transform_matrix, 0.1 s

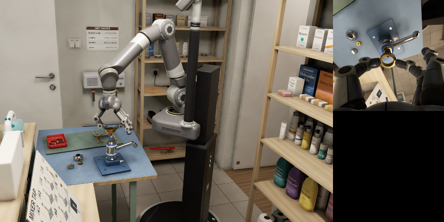R 265 399 209, -4 -1 -100, -94 -34 4, 35, tips 0 -31 158, 30 95 176, 0 27 160, -30 94 176. Base. Camera -563 1661 834, 37 -87 -33, -91 -40 5
matrix: 0.340 -0.940 -0.038 0.265 -0.941 -0.339 -0.013 0.399 0.000 0.040 -0.999 0.209; gripper: 0.035; thumb: 0.000 -0.031 0.158; index: 0.030 0.095 0.176; middle: 0.000 0.027 0.160; ring: -0.030 0.094 0.176
base: 0.000 0.000 0.000

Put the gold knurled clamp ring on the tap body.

matrix: 0.339 -0.940 -0.038 0.265 -0.941 -0.338 -0.013 0.399 -0.001 0.040 -0.999 0.185; gripper: 0.020; thumb: 0.000 -0.028 0.156; middle: 0.000 0.020 0.158
